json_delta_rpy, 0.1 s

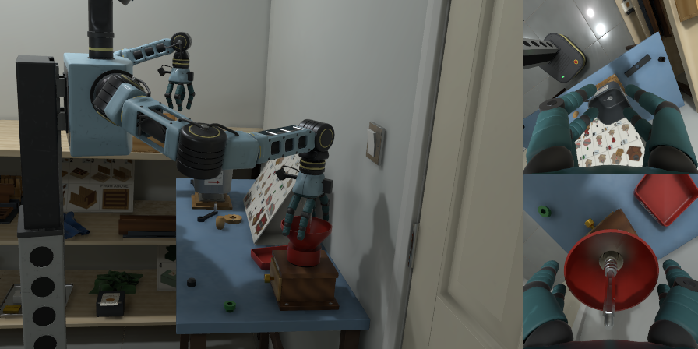R 488 -382 181, 0 1 -100, 76 65 0, 112, tips 19 -74 126, 19 75 126, -19 75 126, -19 -73 127. L 360 437 336, 0 0 -100, 71 70 0, 37, tips 19 26 131, 19 -26 131, -19 -26 131, -19 26 132. Base. Camera -90 -1533 653, 35 90 -27, 93 -35 6

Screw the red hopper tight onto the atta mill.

{"right": {"position": {"x": -0.1, "y": 0.0, "z": -1.2}, "rotation": {"roll": 0.0, "pitch": 0.0, "yaw": 8.0}}}
